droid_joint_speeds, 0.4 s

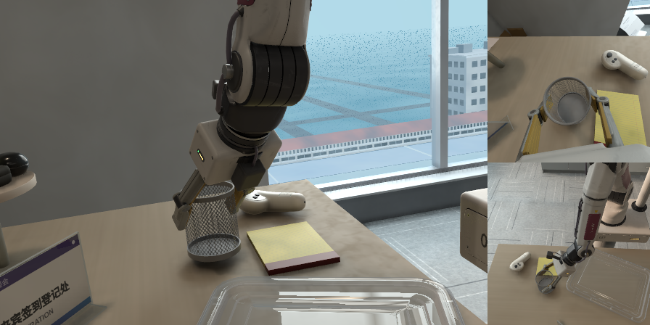R joints 27 35 134 -128 35 -12, 407 -336 78, 24 -63 -74, -94 -35 -1, 77. Camera 469 355 325, -17 -95 -25, -97 20 -10

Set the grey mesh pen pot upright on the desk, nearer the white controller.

[0.38, 0.07, -0.45, -0.11, -0.31, -0.33, 0.49]
